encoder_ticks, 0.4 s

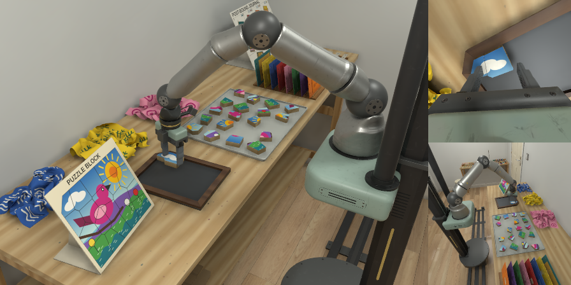R joints -37 52 -20 88 23 44 114, 574 228 837, -1 0 -100, -96 29 1, 66. Torso joints 541. Base. Camera -132 1209 1651, 41 -74 -53, -87 -49 1
1632,2640,1820,3054,2310,2549,3341,66,541,0,0,2048

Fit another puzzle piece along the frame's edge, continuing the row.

1630,2614,1814,3068,2303,2561,3338,66,541,0,0,2048
